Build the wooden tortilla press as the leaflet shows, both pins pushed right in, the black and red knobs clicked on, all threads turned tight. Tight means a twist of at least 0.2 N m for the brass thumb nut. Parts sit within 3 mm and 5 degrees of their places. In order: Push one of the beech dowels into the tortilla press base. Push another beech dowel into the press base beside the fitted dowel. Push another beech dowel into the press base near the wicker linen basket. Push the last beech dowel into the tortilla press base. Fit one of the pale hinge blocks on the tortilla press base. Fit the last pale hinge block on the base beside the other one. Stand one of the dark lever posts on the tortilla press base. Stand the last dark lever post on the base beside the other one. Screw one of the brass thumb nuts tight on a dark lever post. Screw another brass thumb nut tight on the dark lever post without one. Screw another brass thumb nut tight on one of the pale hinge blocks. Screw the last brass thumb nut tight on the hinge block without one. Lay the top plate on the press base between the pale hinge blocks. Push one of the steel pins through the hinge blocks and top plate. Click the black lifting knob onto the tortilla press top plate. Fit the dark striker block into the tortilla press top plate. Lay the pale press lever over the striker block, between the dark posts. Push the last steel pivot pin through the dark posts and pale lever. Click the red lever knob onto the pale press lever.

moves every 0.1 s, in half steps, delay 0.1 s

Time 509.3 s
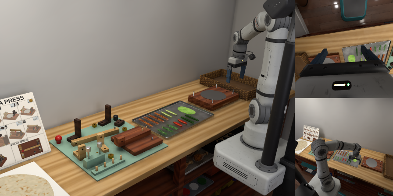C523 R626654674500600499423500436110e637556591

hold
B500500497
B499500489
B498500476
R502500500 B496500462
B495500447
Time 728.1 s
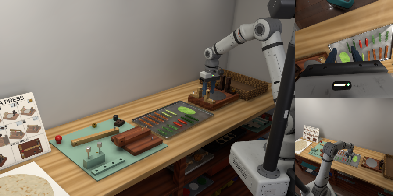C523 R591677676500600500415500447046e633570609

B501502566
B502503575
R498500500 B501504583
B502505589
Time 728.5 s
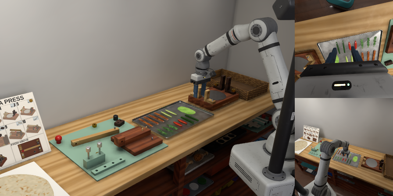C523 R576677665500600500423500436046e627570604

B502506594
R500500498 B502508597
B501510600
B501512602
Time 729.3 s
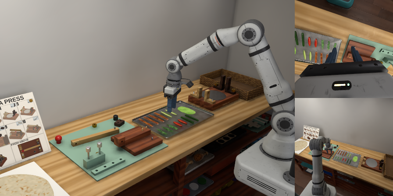C523 R536677616501600500460500408046e609570585

B501524593
B500525592
B499526592
B502531586
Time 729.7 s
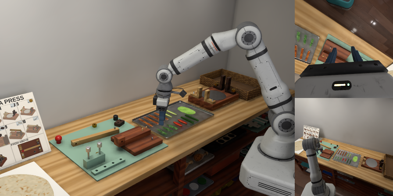C523 R525677582501600500485500401046e603570572

B503533584
B504532587
B507535582
B512540566
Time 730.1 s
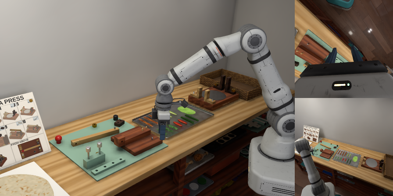C523 R525677551501600500509500400046e603570559

B509535553
R505496510 B506534544
B506538532
B503539530
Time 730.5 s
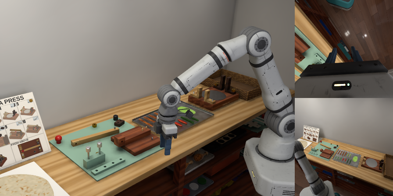C523 R526676525500600500528500404046e601570547

B502538533
B502540530
B502541519
B501541511
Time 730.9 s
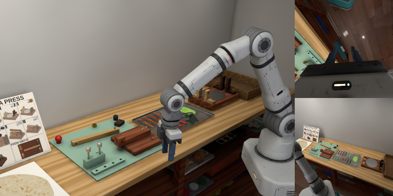C523 R528676514500600500536500407046e601569543

R500498504
hold
R500500500
hold
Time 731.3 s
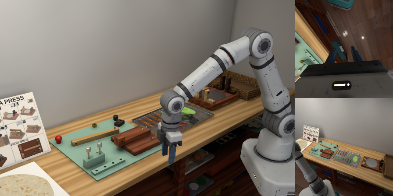C523 R528677511500600500538500407046e601570542

hold
hold
B500500500
B501500496
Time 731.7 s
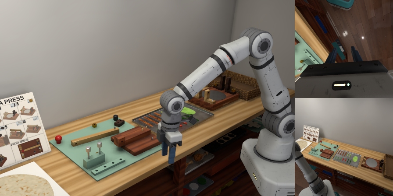C523 R527677512500600500538500407046e601570542

B504500487
B508500474
R498500502 B511499456
R496502504 B514499440
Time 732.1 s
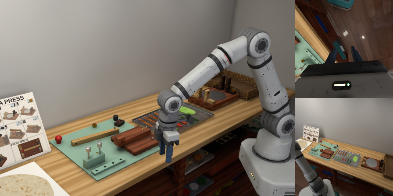C523 R524677514500600500536500407046e598570542

B517498427
R500500502 B520497415
R498500502 B523495403
B525494394
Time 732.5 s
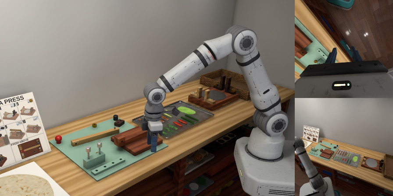C523 R511677534500600500522500403046e589570550

R498500502 B527492389
R500500504500502500500 B527491389
B528488392
B529485403
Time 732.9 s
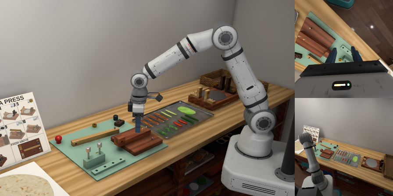C523 R497677573500600500495500400046e577570568

R498502502 B526484410
B524482418
B522478433
B518476442
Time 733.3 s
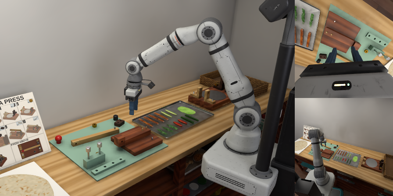C523 R491677613501600500470500404046e567570588

R502498496 B513474448
R502498494500498500500 B511471464
B507469476
R500500500 B504468486
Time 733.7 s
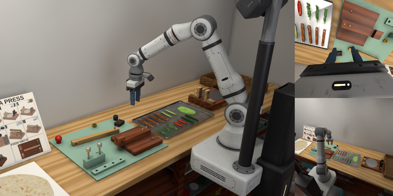C523 R492677638501600500456500410046e564570603

R500498496 B501467495
R500498496
hold
hold
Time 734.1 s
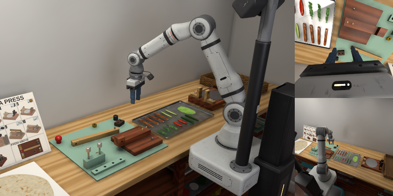C523 R492677641501600500455500411046e563570605

hold
B500500500
R494496500
R484498503
R460514508500498500500
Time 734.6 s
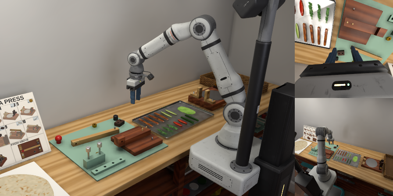C523 R492676641501600500455500411046e563570605

R437534513500496500500
R415552518500496500500
R405564519500494500500
R401568519
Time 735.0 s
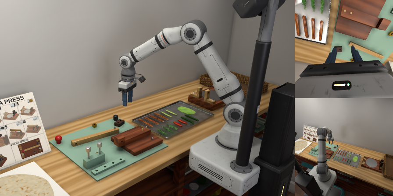C523 R479683643501600500457500410046e552578609

R401570519500494502500
R401570521500494502500
R401570521500496502500
R401568519500496502500
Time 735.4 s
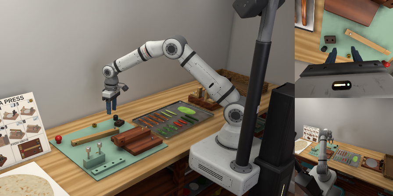C523 R458698647501600499461500408046e534597615

R409564517500494502500
R431552514
R454538510
R478520505
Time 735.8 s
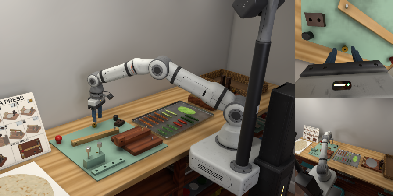C523 R439711651501600499464500407046e520623618

R492508502
R498500500
hold
hold
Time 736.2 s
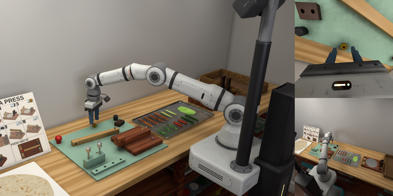C523 R436714652500600499464500407046e519629619

R502512500
R502524500500498500500
R502528500
R500524500
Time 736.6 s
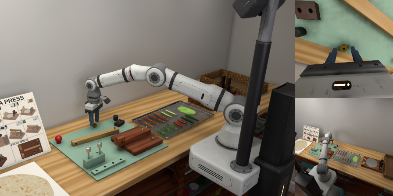C523 R436718652501600499464500407046e518630619

R500514500
hold
hold
R502500498500500500460
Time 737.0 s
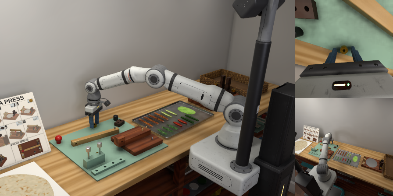C523 R436720652500600499464500407046e518632619

R502500498500500500460
R500500500500500500460
R500498500500500500465
hold
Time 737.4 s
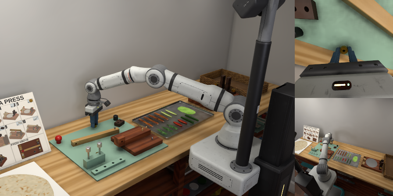C523 R436720652500600499464500407026e518632619

hold
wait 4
R502484500
R504466504500498500500
R523452517500492500500
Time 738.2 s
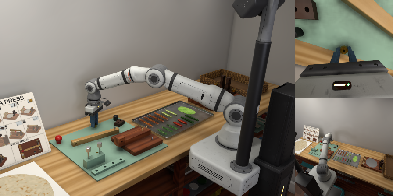C523 R436719652500600499464500407025e518631619

R546448532500486500500
R573456548498476500500
R591468561498468500500
R602476571500466500500
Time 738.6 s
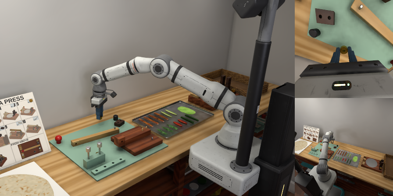C523 R445710658500600499475499403025e524618622

R604478573502464500500
R604478571502464498500
R604478571500464498500
R604478571500464500500
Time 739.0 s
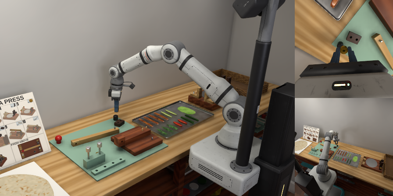C523 R468705673500600499501499400025e537603629

R604478571500464500500
R604478571500464498500
R602478571500464498500
R602480571500464500500
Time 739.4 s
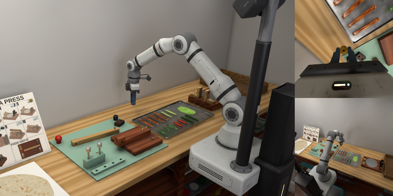C523 R490700689500600499528499404025e550595636

R604480571502464500500
R604484571502464500500
R604492571500464500500
R604496571500464500500
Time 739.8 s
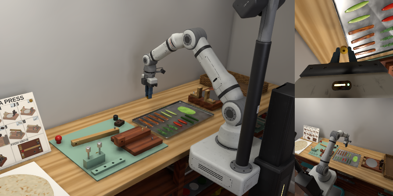C523 R512696704500600499553499415025e562590642

R606498571500464498500
R606498571502464498500
R604500573502464500500
R604498573500464500500
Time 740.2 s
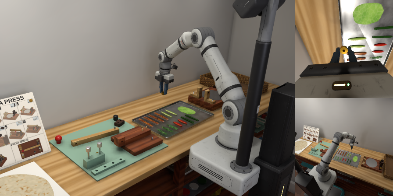C523 R535696720500600499574499433025e573591649

R606500571500464500500
R606500571500462500500
R604498573500462500500
R604498573502464500500
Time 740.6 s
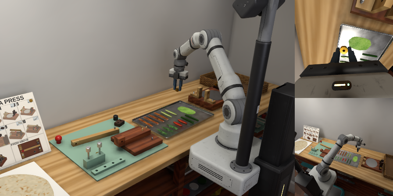C523 R558696736500600499589500455025e584595658

R602502569502466500500
R589508559502470500500
R573516548500474498500
R544524530500484498500
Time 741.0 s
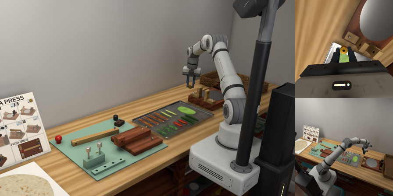C523 R579697751499600499598500479025e594603666

R517526513
R504518502
R500508500
hold
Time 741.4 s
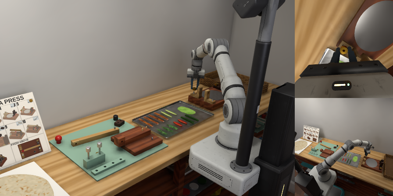C523 R585701755500600499599500486025e597608670

R498502498500498500500
hold
hold
R500500500
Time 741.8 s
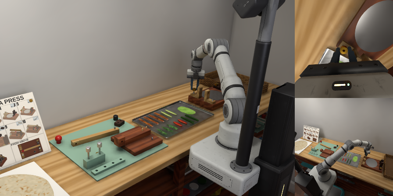C523 R585702755500600499599500487025e597608670

R500504500502500500500
R500510500
R500510498
R500510500
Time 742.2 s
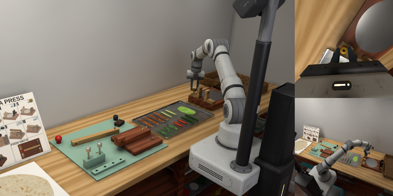C523 R585704755500600500599500487025e597608670

R500508500
hold
hold
R500500500
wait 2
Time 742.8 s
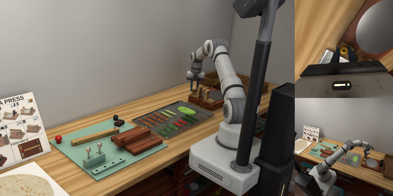C523 R585705755500600500599500487025e596609670

R500504500
R500510500
R500508500
R500504500502508500500
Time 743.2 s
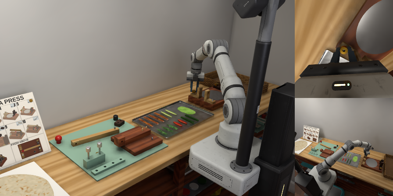C523 R585706755500600500599500487025e596610670

R500504500502550500500
R500506500500594502500
R500506500500616502500
R500506500500620502500
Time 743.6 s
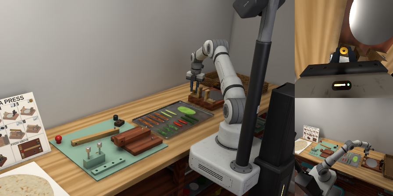C523 R585706755500600500583500444025e596609670

R500506500500620502500
R500506500500620502500
R500506500500620502500
R500506500502620502500
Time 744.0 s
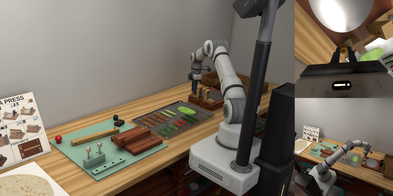C523 R585706755500600500509500400025e596610671

R500504500502620502500
R500504500500620502500
R500504500500620502500
R500504500500620502500
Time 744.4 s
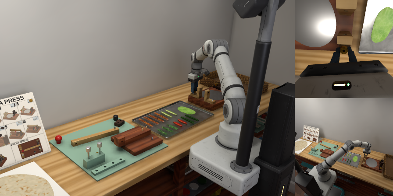C523 R585706755500600500428500430025e596610670

R500504500500620502500
R500504500500620502500
R500504500500620502500
R500504500500620502500
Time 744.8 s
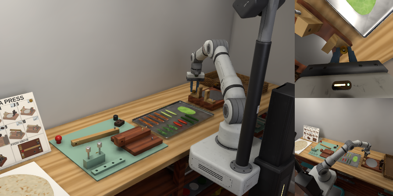C523 R585706755500600500401500512025e596610670

R500504500500620502500
R500504500502620502500
R500504500502620502500
R500504500502620502500
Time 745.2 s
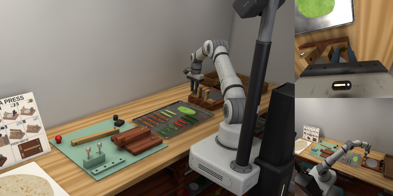C523 R585706755501600500446500584025e596610670

R500504500502620502500
R500504500502620502500
R500504500502620502500
R500504500502620502500
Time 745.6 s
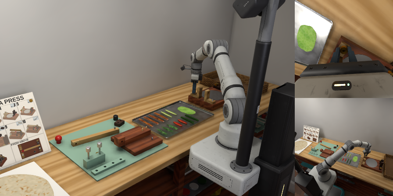C523 R585706755501600500532500595025e596610671

R500504500502620502500
R500504500502612502500
R500504500500572500500
hold
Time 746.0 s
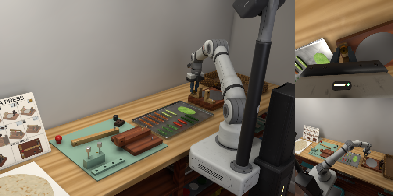C523 R585706755500600500591500542025e596609670

hold
hold
R500502500500502500510
R500502500500494500508
R500500500500454500500
